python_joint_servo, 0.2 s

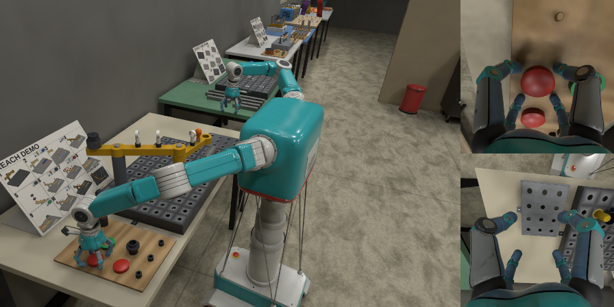R joints 84 83 -65 119 105 -92 -1, 395 -315 179, 0 1 -100, 54 84 1, 80, tips 0 -47 123, 47 0 123, 0 47 123, -47 0 123. L joints 65 88 -96 64 -64 60 -44, 409 672 -25, 1 1 -100, 90 -44 1, 64, tips 0 39 123, 39 0 123, 0 -39 123, -39 0 123. Torso joints 379. Base. Camera -277 1207 868, 34 -79 -50, -90 -43 7
right.servo_j([1.471, 1.442, -1.136, 2.076, 1.836, -1.608, -0.020])
right.gripper.move(0.080)
right.move_thumb(0.000, -0.047, 0.123)
right.move_index(0.047, 0.000, 0.123)
right.move_middle(0.000, 0.047, 0.123)
right.move_ring(-0.047, 0.000, 0.123)
left.servo_j([1.131, 1.529, -1.673, 1.108, -1.117, 1.049, -0.764])
left.gripper.move(0.064)
left.move_thumb(0.000, 0.039, 0.123)
left.move_index(0.039, 0.000, 0.123)
left.move_middle(0.000, -0.039, 0.123)
left.move_ring(-0.039, 0.000, 0.123)
torso.move(0.379)
base.move(0.000, 0.000, 0.000)

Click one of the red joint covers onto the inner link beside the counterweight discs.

left.servo_j([1.132, 1.525, -1.672, 1.105, -1.118, 1.051, -0.763])
left.gripper.move(0.055)
left.move_thumb(0.000, 0.035, 0.123)
left.move_index(0.034, 0.000, 0.123)
left.move_middle(0.000, -0.034, 0.123)
left.move_ring(-0.034, 0.000, 0.123)
